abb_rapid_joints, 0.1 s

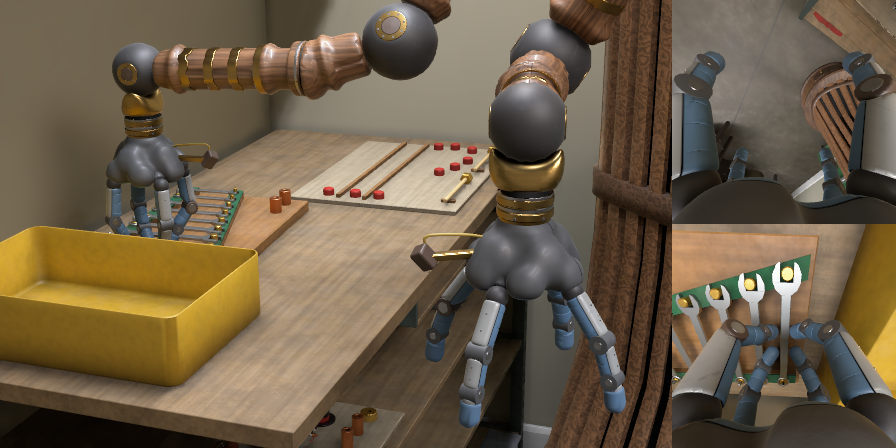R joints -27 37 77 78 -35 -88 -47, 649 -430 59, -1 0 -100, 100 3 -1, 31, tips 0 -25 179, 25 0 179, 0 25 179, -25 1 179. L joints -70 37 113 114 -33 -96 64, 477 328 105, 0 0 -100, 44 -90 0, 195, tips 0 110 179, 110 0 179, 0 -110 179, -110 0 179. Torso joints 590. Base. Camera 1157 1236 653, -43 -85 -32, -89 46 -2
T_ROB_R: MoveAbsJ [-26.9,36.5,77.1,78.0,-35.5,-88.1,-47.1], vmax, fine, tool0;
T_ROB_R: g_MoveTo 30.6;
T_ROB_R: Set_thumb [0.0,-24.9,179.0];
T_ROB_R: Set_index [25.0,-0.5,179.2];
T_ROB_R: Set_middle [-0.5,25.3,178.9];
T_ROB_R: Set_ring [-25.3,0.6,179.0];
T_ROB_L: MoveAbsJ [-69.9,36.6,113.4,113.7,-33.3,-96.3,63.8], vmax, fine, tool0;
T_ROB_L: g_MoveTo 195.4;
T_ROB_L: Set_thumb [0.0,109.7,178.8];
T_ROB_L: Set_index [109.8,0.0,178.8];
T_ROB_L: Set_middle [0.0,-109.8,178.8];
T_ROB_L: Set_ring [-109.8,0.0,178.8];
Set_torso [590.4];
Set_base [0.0,0.0,0.0];

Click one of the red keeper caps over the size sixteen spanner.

T_ROB_R: MoveAbsJ [-28.8,35.3,77.8,83.1,-34.4,-91.6,-48.7], vmax, fine, tool0;
T_ROB_R: Set_thumb [0.0,-25.1,179.0];
T_ROB_R: Set_index [25.3,-0.5,179.2];
T_ROB_R: Set_middle [-0.5,25.7,178.8];
T_ROB_R: Set_ring [-25.0,-0.4,178.8];
T_ROB_L: MoveAbsJ [-69.9,36.7,113.4,113.8,-33.3,-96.3,63.7], vmax, fine, tool0;
Set_base [0.0,-0.1,0.0];
